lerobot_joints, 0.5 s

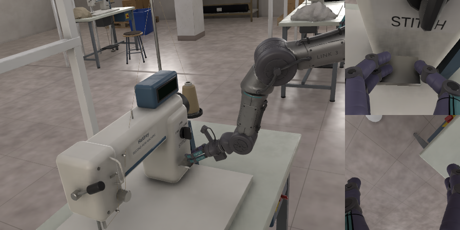R joints 140 -3 47 84 -28 -67 -38, 326 7 1129, 0 0 -100, 0 100 0, 83, tips 0 -50 96, 8 49 97, -8 49 97. L joints 82 63 17 75 163 -50 -97, 304 548 871, 64 63 -44, 70 -72 0, 22, tips 0 18 96, 8 -17 97, -8 -15 97. Torso joints 413. Camera -504 793 1371, 89 -22 -40, -29 -95 -11
{"right_j1.pos": 140.5, "right_j2.pos": -3.0, "right_j3.pos": 46.5, "right_j4.pos": 84.5, "right_j5.pos": -28.2, "right_j6.pos": -66.9, "right_j7.pos": -37.9, "right_grip.pos": 100, "right_thumb_x.pos": 0.0, "right_thumb_y.pos": -49.8, "right_thumb_z.pos": 96.1, "right_index_x.pos": 7.6, "right_index_y.pos": 49.0, "right_index_z.pos": 96.9, "right_middle_x.pos": -7.6, "right_middle_y.pos": 49.0, "right_middle_z.pos": 96.9, "left_j1.pos": 82.3, "left_j2.pos": 63.3, "left_j3.pos": 17.0, "left_j4.pos": 75.0, "left_j5.pos": 162.8, "left_j6.pos": -49.9, "left_j7.pos": -97.1, "left_grip.pos": 27, "left_thumb_x.pos": 0.0, "left_thumb_y.pos": 17.9, "left_thumb_z.pos": 96.1, "left_index_x.pos": 7.6, "left_index_y.pos": -16.9, "left_index_z.pos": 96.6, "left_middle_x.pos": -7.6, "left_middle_y.pos": -14.8, "left_middle_z.pos": 97.2, "t1.pos": 412.8}

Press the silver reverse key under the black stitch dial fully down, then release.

{"right_j1.pos": 140.4, "right_j2.pos": -3.1, "right_j3.pos": 46.5, "right_j4.pos": 84.4, "right_j5.pos": -28.2, "right_j6.pos": -66.9, "right_j7.pos": -37.9, "right_grip.pos": 100, "right_thumb_x.pos": 0.0, "right_thumb_y.pos": -49.8, "right_thumb_z.pos": 96.1, "right_index_x.pos": 7.6, "right_index_y.pos": 49.0, "right_index_z.pos": 96.9, "right_middle_x.pos": -7.6, "right_middle_y.pos": 49.0, "right_middle_z.pos": 96.9, "left_j1.pos": 118.5, "left_j2.pos": 81.4, "left_j3.pos": -3.3, "left_j4.pos": 101.7, "left_j5.pos": 159.4, "left_j6.pos": -58.2, "left_j7.pos": -119.1, "left_grip.pos": 78, "left_thumb_x.pos": 0.0, "left_thumb_y.pos": 40.0, "left_thumb_z.pos": 96.3, "left_index_x.pos": 7.6, "left_index_y.pos": -39.1, "left_index_z.pos": 97.1, "left_middle_x.pos": -7.6, "left_middle_y.pos": -39.9, "left_middle_z.pos": 96.7, "t1.pos": 413.0}
